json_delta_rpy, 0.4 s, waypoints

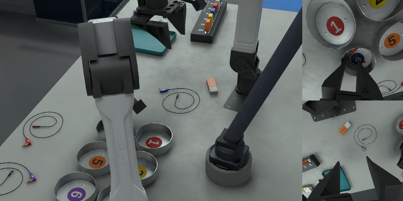R 251 -248 146, -9 -1 -100, 1 100 -1, 75. L 283 -3 23, 1 0 -100, 58 82 1, 30. Camera -230 690 781, 40 -67 -62, -87 -48 -5

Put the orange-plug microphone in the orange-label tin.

{"right": {"rotation": {"roll": -0.1, "pitch": 0.1, "yaw": 0.1}}, "left": {"position": {"x": -1.7, "y": 2.3, "z": -10.5}, "rotation": {"roll": 0.1, "pitch": 0.1, "yaw": -0.1}}}
